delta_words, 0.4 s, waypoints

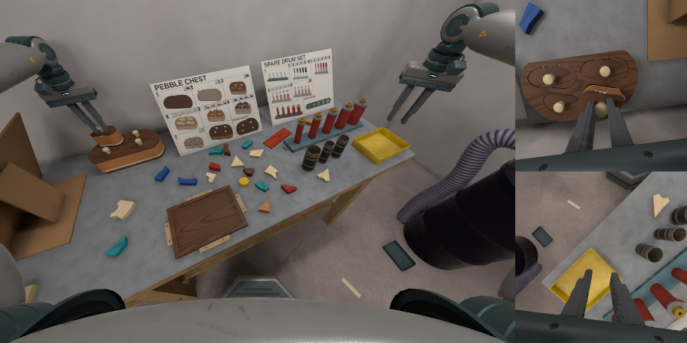R 496 362 525, 0 100 0, -90 0 44, 32. L -620 429 552, 0 100 -1, -90 0 -44, 20. Base. Head 0 52. Camera 579, 0 79 62, 100 0 0

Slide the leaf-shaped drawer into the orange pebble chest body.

R right 0 L right 1 down 8 away 1 tipaway 0 close 20 B500500500
